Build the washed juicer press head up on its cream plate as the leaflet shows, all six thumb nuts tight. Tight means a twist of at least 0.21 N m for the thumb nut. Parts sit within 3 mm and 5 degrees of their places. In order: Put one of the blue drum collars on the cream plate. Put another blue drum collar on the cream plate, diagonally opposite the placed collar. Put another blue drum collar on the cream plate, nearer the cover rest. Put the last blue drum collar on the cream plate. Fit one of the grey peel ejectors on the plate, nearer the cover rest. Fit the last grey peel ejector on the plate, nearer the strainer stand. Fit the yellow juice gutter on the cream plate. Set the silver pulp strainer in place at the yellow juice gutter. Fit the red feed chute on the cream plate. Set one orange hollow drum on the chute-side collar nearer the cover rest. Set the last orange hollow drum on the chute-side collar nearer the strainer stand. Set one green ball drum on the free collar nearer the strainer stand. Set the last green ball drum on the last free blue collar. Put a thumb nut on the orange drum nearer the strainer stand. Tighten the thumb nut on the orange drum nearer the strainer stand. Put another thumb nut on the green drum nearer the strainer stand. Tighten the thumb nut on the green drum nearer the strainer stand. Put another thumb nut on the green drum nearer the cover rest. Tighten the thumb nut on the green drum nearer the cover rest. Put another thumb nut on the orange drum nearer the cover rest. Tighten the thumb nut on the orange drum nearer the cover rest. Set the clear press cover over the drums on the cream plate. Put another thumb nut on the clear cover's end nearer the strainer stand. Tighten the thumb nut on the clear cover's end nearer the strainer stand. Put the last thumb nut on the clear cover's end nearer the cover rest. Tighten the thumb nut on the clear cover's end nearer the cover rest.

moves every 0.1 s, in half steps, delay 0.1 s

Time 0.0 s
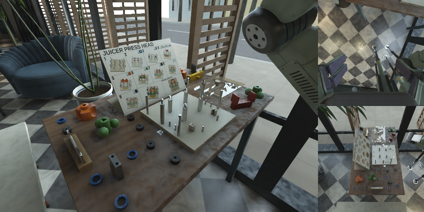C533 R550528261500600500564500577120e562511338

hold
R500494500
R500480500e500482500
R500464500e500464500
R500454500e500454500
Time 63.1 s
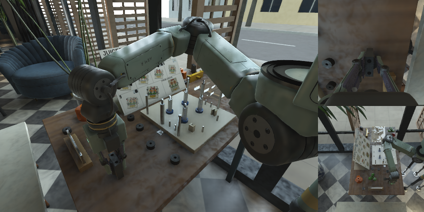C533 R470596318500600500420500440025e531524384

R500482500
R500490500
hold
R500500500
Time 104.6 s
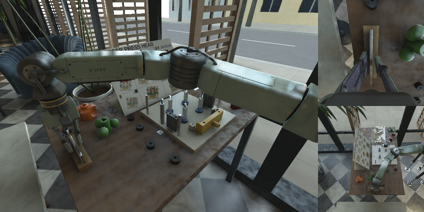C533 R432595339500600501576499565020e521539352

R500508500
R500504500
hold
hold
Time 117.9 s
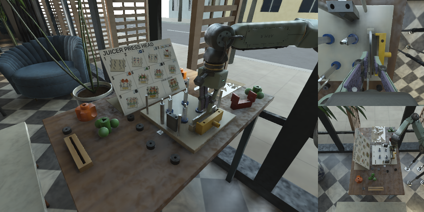C533 R548583373500600500564500423019e638524372

R582476526500518500500
R592484533500520500500
R592490537499520498500
R589494545499522498500
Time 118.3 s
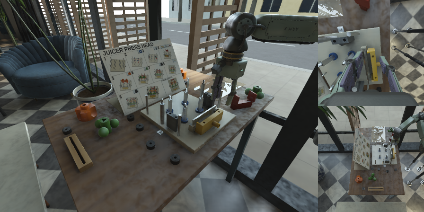C533 R565577378499600500554501416046e654525360

R588498552499522498500
R581504557499520498500
R577508562502520499500
R568512561502520499500
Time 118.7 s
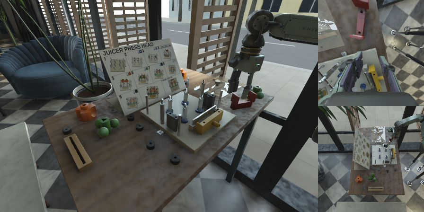C533 R584576389500600499540499408046e664528350

R561514560501518497500
R545518550501514497500
R537520542502512499500
R525522530502508499500
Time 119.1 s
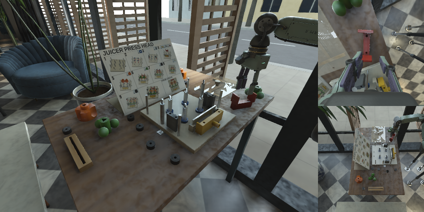C533 R597579401500600499527499404046e667531346

R515524517500504500500
R506520508
R501512502
hold
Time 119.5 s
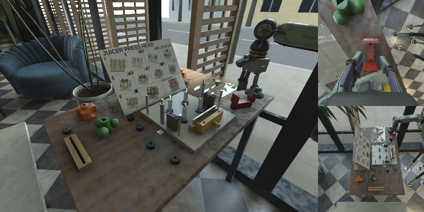C533 R601584406500600499523499403046e668534346

R500502500
hold
hold
R500510500500500500492
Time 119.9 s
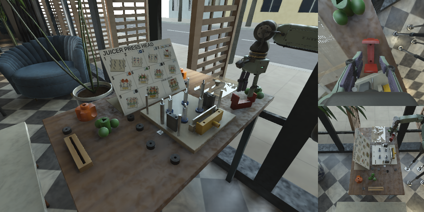C533 R601585406500600500523500403046e668534346

R500522500
R500540500
R500550500
R501552502
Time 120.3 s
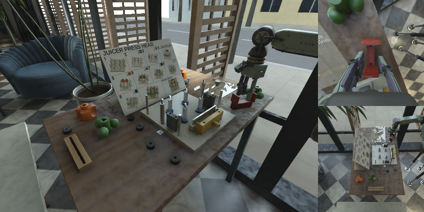C533 R601591406500600499523499403038e668537346

R501546502
R500536500
R498522501
R500512500
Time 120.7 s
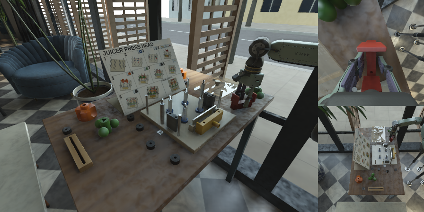C533 R601600406500600499523499403038e669541347

R500506500
hold
hold
R500500500502500499475
hold
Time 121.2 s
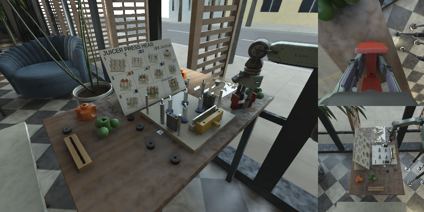C533 R601601406500600500523500403038e669542347

hold
hold
hold
hold
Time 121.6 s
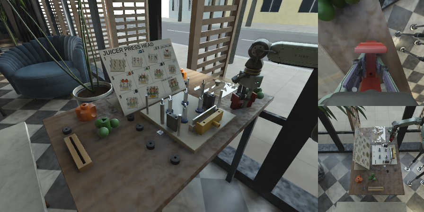C533 R601601406500600500523500403024e669542347

hold
hold
hold
R500496500
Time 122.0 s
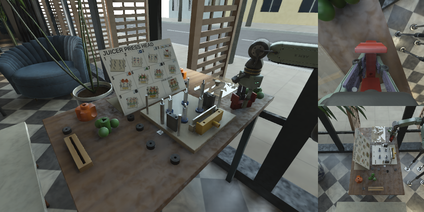C533 R601601406500600500523500403023e669542347

R500490500
R500480500
R500474500
R500478500
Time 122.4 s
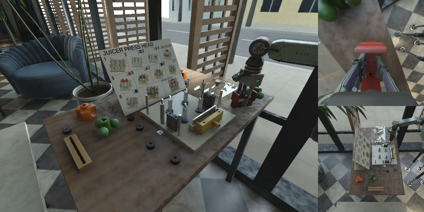C533 R601598406500600500523500403023e669541347

R500486500
R500492500
hold
hold
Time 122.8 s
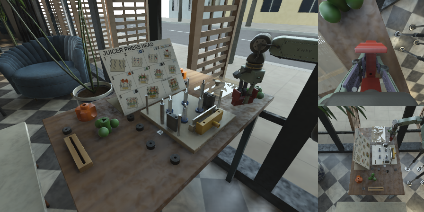C533 R601596406500600500523500403023e669539347

hold
R500488500
R497470499
R489444501500498500500
R478426501500496500500
